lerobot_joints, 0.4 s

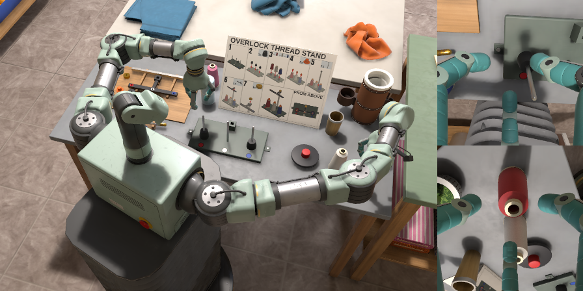R joints 99 54 -104 58 -115 105 14, 561 -513 146, 0 0 -100, -71 70 0, 65, tips 0 -41 146, 35 20 147, -35 20 147. L joints 88 34 -81 110 -132 122 -6, 464 137 161, 1 1 -100, 77 -64 0, 47, tips 0 32 146, 27 -16 146, -27 -16 146. Torso joints 283. Base. Camera -373 -507 1321, 49 32 -81, 54 -84 -1
{"right_j1.pos": 98.6, "right_j2.pos": 54.1, "right_j3.pos": -103.6, "right_j4.pos": 57.5, "right_j5.pos": -115.3, "right_j6.pos": 105.1, "right_j7.pos": 14.2, "right_grip.pos": 46, "right_thumb_x.pos": 0.0, "right_thumb_y.pos": -41.0, "right_thumb_z.pos": 146.4, "right_index_x.pos": 35.0, "right_index_y.pos": 20.2, "right_index_z.pos": 147.0, "right_middle_x.pos": -35.2, "right_middle_y.pos": 20.3, "right_middle_z.pos": 146.6, "left_j1.pos": 87.8, "left_j2.pos": 33.9, "left_j3.pos": -80.7, "left_j4.pos": 109.9, "left_j5.pos": -132.1, "left_j6.pos": 122.1, "left_j7.pos": -6.2, "left_grip.pos": 33, "left_thumb_x.pos": 0.0, "left_thumb_y.pos": 31.5, "left_thumb_z.pos": 146.1, "left_index_x.pos": 27.3, "left_index_y.pos": -15.7, "left_index_z.pos": 146.3, "left_middle_x.pos": -27.2, "left_middle_y.pos": -16.1, "left_middle_z.pos": 146.2, "t1.pos": 282.7, "forward.pos": 0.0, "left.pos": 0.0, "turn_left.pos": 0.0}

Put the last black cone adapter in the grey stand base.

{"right_j1.pos": 97.9, "right_j2.pos": 54.1, "right_j3.pos": -103.4, "right_j4.pos": 57.4, "right_j5.pos": -115.1, "right_j6.pos": 104.4, "right_j7.pos": 14.5, "right_grip.pos": 46, "right_thumb_x.pos": 0.0, "right_thumb_y.pos": -41.0, "right_thumb_z.pos": 146.3, "right_index_x.pos": 35.4, "right_index_y.pos": 20.3, "right_index_z.pos": 147.0, "right_middle_x.pos": -35.4, "right_middle_y.pos": 20.3, "right_middle_z.pos": 147.0, "left_j1.pos": 84.3, "left_j2.pos": 50.7, "left_j3.pos": -81.3, "left_j4.pos": 113.7, "left_j5.pos": -132.2, "left_j6.pos": 117.9, "left_j7.pos": -17.0, "left_grip.pos": 33, "left_thumb_x.pos": 0.0, "left_thumb_y.pos": 30.7, "left_thumb_z.pos": 146.1, "left_index_x.pos": 27.6, "left_index_y.pos": -15.4, "left_index_z.pos": 146.3, "left_middle_x.pos": -27.3, "left_middle_y.pos": -16.1, "left_middle_z.pos": 146.2, "t1.pos": 287.9, "forward.pos": 0.0, "left.pos": 0.0, "turn_left.pos": 0.0}
